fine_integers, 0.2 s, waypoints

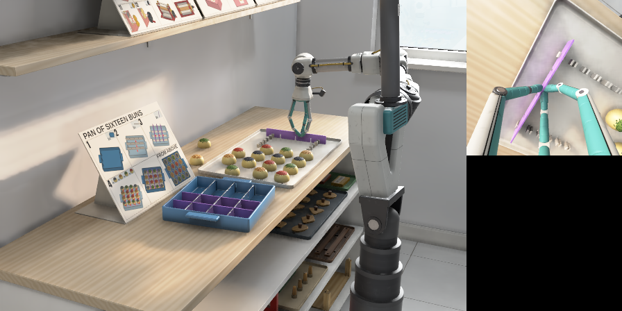R 571 -561 37, 0 0 -100, -13 99 0, 0, tips 0 -9 199, 5 3 199, -4 3 200. Base. Camera -609 1709 821, 53 -79 -33, -83 -55 0
57140,-56058,3679,-1965,31307,15,44,0,-941,19889,470,251,19936,-438,264,19956,0,0,0

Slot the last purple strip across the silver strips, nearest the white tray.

57160,-56015,4604,-1962,31304,20,1543,0,640,19236,-1646,-895,18905,1521,-906,18925,-3,14,0
